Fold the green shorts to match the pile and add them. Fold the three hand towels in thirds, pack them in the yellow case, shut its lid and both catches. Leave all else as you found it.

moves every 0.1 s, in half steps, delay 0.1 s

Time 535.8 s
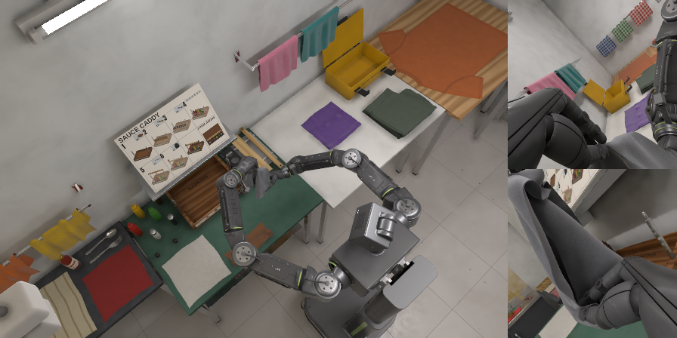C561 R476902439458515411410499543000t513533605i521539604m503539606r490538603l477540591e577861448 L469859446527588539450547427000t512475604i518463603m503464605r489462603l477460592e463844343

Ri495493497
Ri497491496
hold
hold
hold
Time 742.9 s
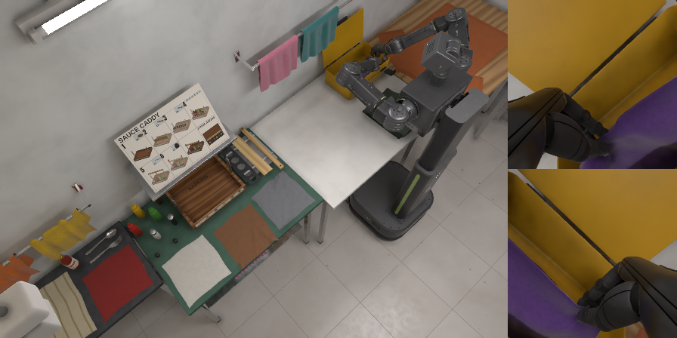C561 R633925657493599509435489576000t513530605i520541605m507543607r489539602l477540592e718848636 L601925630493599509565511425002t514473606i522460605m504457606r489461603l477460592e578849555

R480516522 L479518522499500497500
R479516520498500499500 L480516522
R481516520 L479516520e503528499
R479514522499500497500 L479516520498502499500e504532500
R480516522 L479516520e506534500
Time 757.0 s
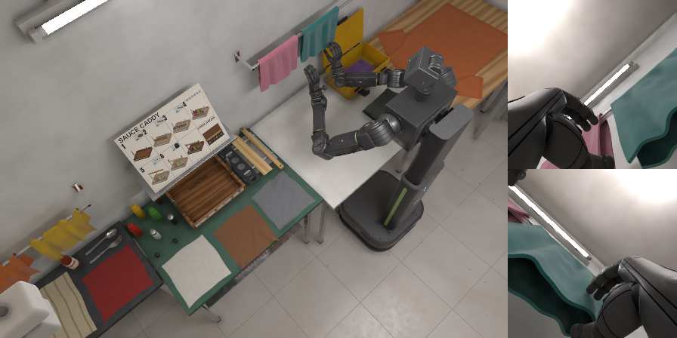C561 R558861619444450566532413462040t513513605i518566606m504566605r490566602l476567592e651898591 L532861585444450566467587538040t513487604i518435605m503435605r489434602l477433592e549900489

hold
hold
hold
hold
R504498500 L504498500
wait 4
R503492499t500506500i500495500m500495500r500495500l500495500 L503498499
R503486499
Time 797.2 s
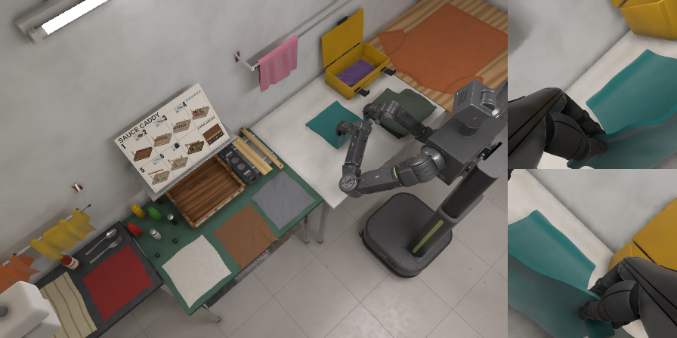C561 R611928555492599509435488575000t514534606i519544606m503540606r489538602l476540592e692920506 L576925530494600508565509425000t513471606i519459605m505457607r489462602l477460592e576893435

hold
hold
hold
hold
hold
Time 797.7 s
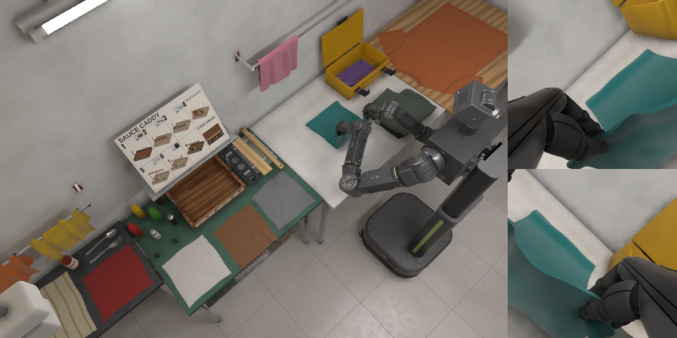C561 R611928555492599509435488575000t514534606i519544606m503540606r489538602l476540592e692920506 L576925530494600508565510425000t513471606i519459605m505457607r489462602l477460592e576893435

hold
hold
R502500501 L501498503
R494506509e501498520 L494504509499500502500
R486512518502500501500e502494539 L486510518501500503500
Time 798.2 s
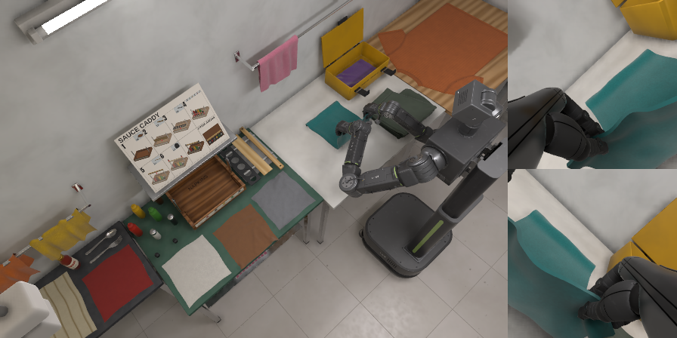C561 R611928555492599509435488575000t514534606i519544606m503540606r489538602l476540592e692920506 L576925530494600508565510425000t513471606i519459605m505457607r489462602l477460592e576893435

R481516527e504492555 L482514525
R477516530e504488560 L480516529503500503500t502472488
R477516530501500503500e502486559 L481516527
R479516531e501484556 L479516526503500503500
R480516529e496486543 L479516526503502503500
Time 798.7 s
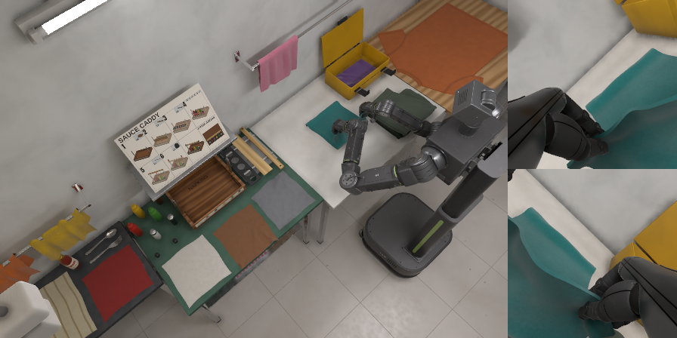C561 R606932561492599511436487575000t514534606i519544606m503540606r489538602l476540592e693917518 L571929536492599509565512425001t513471606i519458605m505457607r489462602l477460592e577893439

R481516527e490488530 L482514525503502503500
R486512520 L486510518503500503500
hold
hold
hold
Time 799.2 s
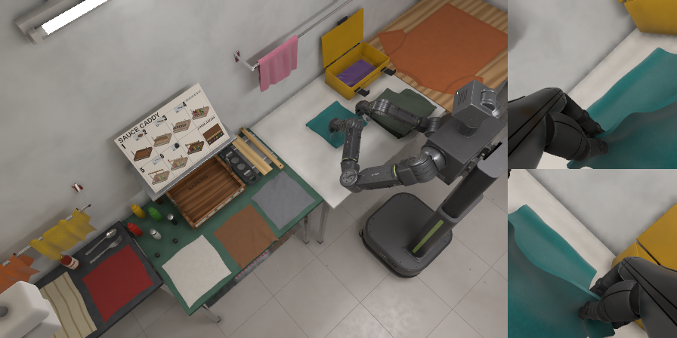C561 R602934565491599510436486575000t514534606i519544606m503540606r489538602l476540592e691916522 L568931539491599510564514425001t513471606i519458605m505457607r489462602l477460592e577894441

hold
hold
hold
L503498499
R503498499e503496510
Re516486547
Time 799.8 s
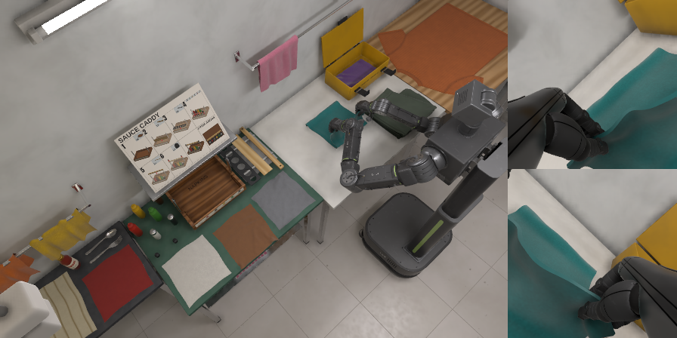C561 R602934565491599511436486575000t514534606i519544606m503540606r489538602l476540592e691916522 L568931539491599510564514425001t513471606i519458605m505457607r489462602l477460592e577894441

Re528470586
R503498499e532454614
Re527438621
Re521426616
Re513416608
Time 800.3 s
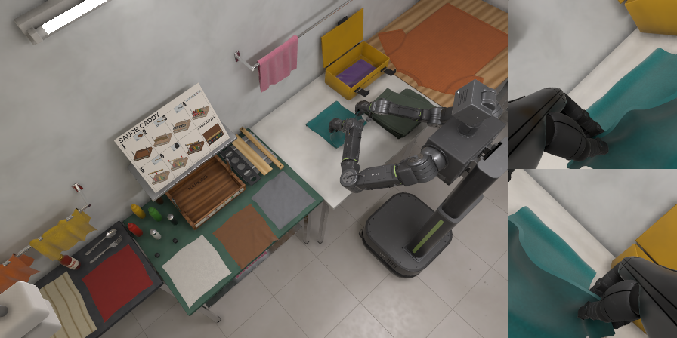C561 R602934564491599512436485575000t514534606i519544606m503540606r489538602l476540592e697907542 L568931539490599510564514425001t513471606i519458605m505457607r489462602l477460592e577894441

Re503408600
Re494402590
R504500501e486396578
Re478390567
Re472388555
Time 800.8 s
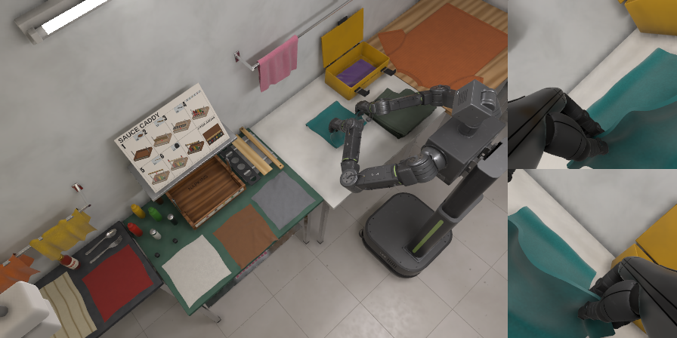C561 R602934564491599511436485575000t514534606i519545606m503540606r489538602l476540592e696892558 L568931539490599510564514425001t513471606i519458605m505457607r489462602l477460592e577894441

R506498502e474408539
Re483444521
hold
hold
hold
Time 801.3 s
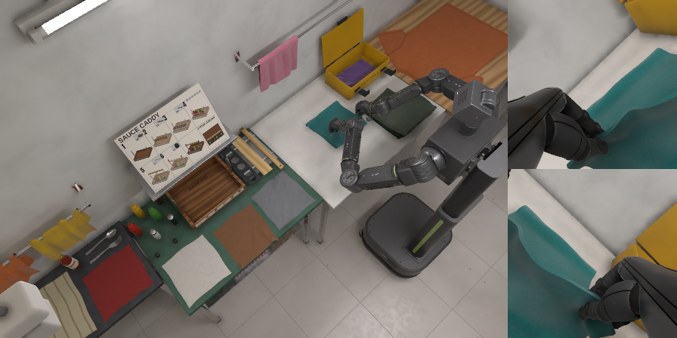C561 R602934565491599511436486575000t514534606i519545606m503540606r489538602l476540592e692876565 L568931539490599510564514425001t513471606i519458605m505457607r489462602l477460592e577894441

hold
R500500500 L500500500
R496506505497500497500 L496508505497500497500
R492514510494500493500 L491516512491500494500
R488518515490500492500 L487522516488500491500
R487520516488500491500 L486524520488500491500
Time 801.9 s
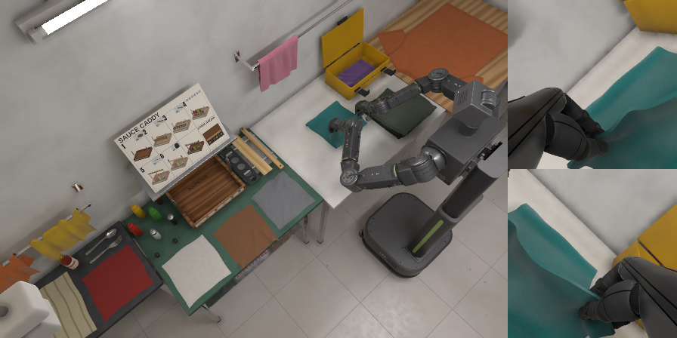C561 R602936566493599509435489575000t514534606i519545606m503540606r489538602l476540592e691876565 L567933540492599508565511424001t513471606i519458605m505457607r489462602l477460592e578894444

R487520516487500490500 L486524520489500489500
R487520516487500490500 L486524520489500489500
R487520516488500491500 L484524517488500491500
R489522517488500491500 L484524517488500491500
R487522516488500491500 L484524517488500491500
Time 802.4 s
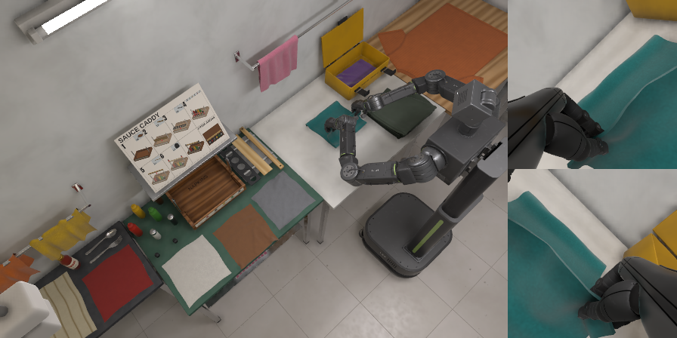C561 R599940569500600500435500576000t514534606i519545606m503540606r489538602l476540592e687876563 L564938544500600500565500424000t513471606i519459605m505457607r489462602l477460592e579893450

R487520516488500491500 L486524518488500491500
R489518513488500491500 L490524515488500491500
R492518510489500489500 L491522512488500491500
R494518509489500489500 L493522508488500491500
R494518509490500492500 L494520509488500491500
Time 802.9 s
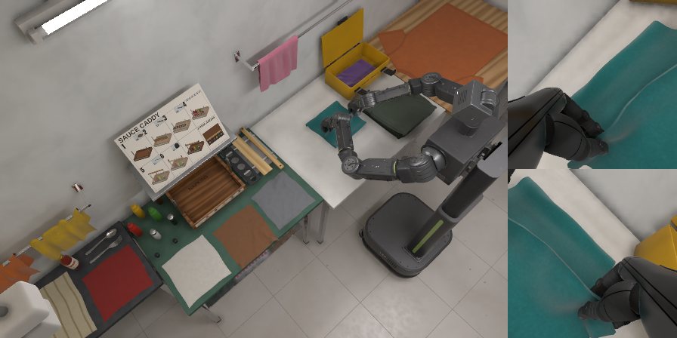C561 R596945572508599491435512575000t514534606i519545606m503540606r489538602l476540592e681877559 L561944547507599490564488424000t513471606i519459605m505457607r489462602l477460592e581891459

R495518507490500492500 L494522509488500491500
R495518507488502491500 L494522509488500491500
R495518507488500491500 L493522508488500491500
R495516507490500492500 L495520507490500492500
R499512504494500493500 L499514504
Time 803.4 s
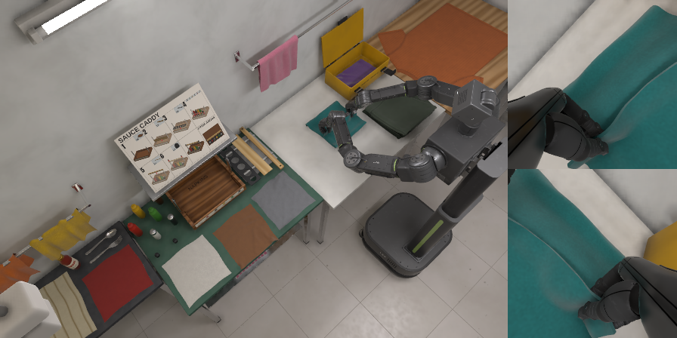C561 R595949574514597483437523574000t514534606i519545606m503540606r489538602l476540592e675878555 L560949549514597482563477426000t513471606i519459605m505457607r489462602l477460592e585889467

hold
hold
R503498499 L501498498
hold
hold
Rt501523491i497488495m501495497r500502500l500502500 Lt502475490i498509496m499507496r500497500l499498500
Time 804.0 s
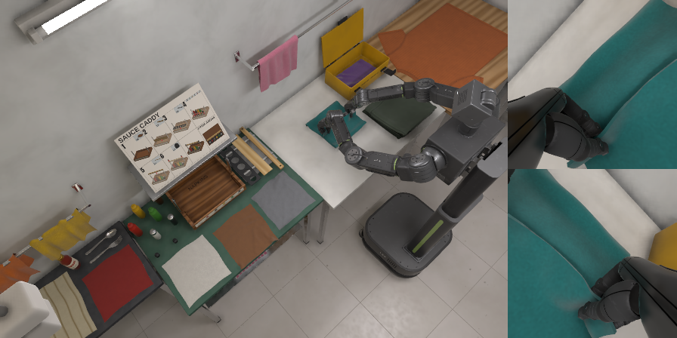C561 R595950574517597481438526574000t514534606i519545606m503540606r489538602l476540592e674878553 L559950550516597480563475426000t513471606i519459605m505457607r489462602l477460592e585889468

R500498500t500506497i499503500m500507500r499510501l498509501 L500498500t500491496i499494501m499495499r499490501l498489501
Rt500486499i499515500m500521500r499521501l499522501 Lt500509499i500481502m499479501r499479501l498479501
R499498502t499478499i500518499m500523500r500526501l500523500 L499496502t500516498i500479500m500479499r500478501l501475500
Rt499477499i499517498m501519499r501517499 Lt500519499i499482499m500484498r501486499l503487499
R500496500t499488499i500509498m501509499r501508498l502508499 Lt500510499m500493498r501491499l502493499
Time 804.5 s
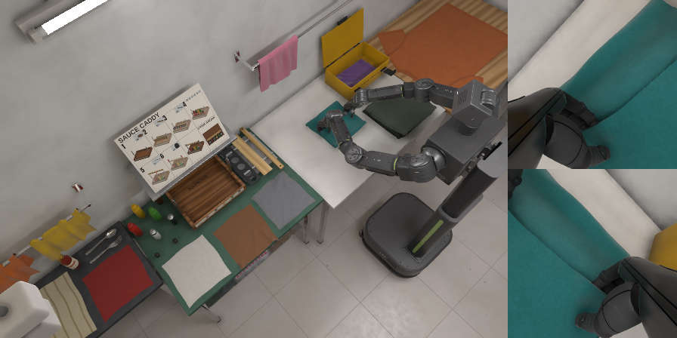C561 R594950575517597481437526574033t513517605i518563606m503563605r489564603l476564593e673878553 L559950550516597480563475426033t513484604i518439606m503437606r489439603l476436593e586888469

R502496501i500503500 L500498500t500503500i500496499l501496499
R501496503r500501500
R501498503i500499500 L499498502
Ri500499500m500499501
R500498500 L501498503m500501500
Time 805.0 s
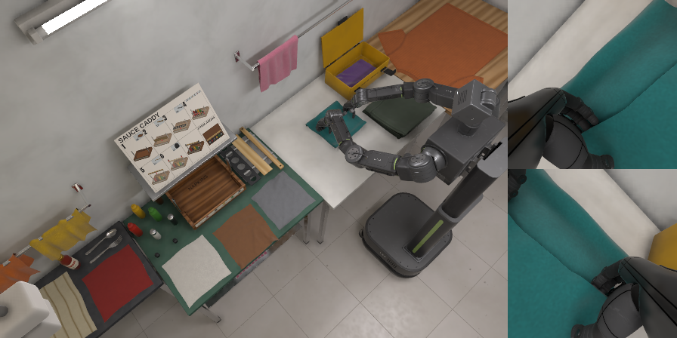C561 R594950575517597481438526574041t512513604i518565605m504566605r489566602l477567592e672878553 L558950550516597480563475426040t513487604i518435605m503434605r489435602l477432592e586888469

R500498500
L500498500
R500498500 L500498500
hold
hold
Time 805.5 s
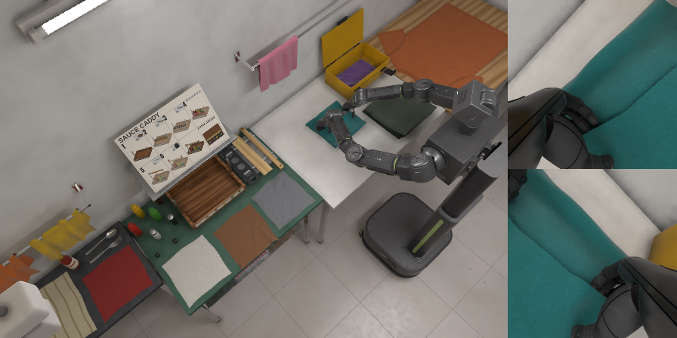C561 R593950576517597481438526574040t512513604i518565606m504565606r489566602l477567592e672878552 L558950551516597480563475426039t513487604i518435605m503435605r489435602l477432592e586888470

R503498499
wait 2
R506486496503500503500 L503486497502500501500
R507474492506500507500e516484524 L505474493505500504500
R510464491508500507500e525480529 L508464490508500507500
R510462491508500507500 L511462489510500508500
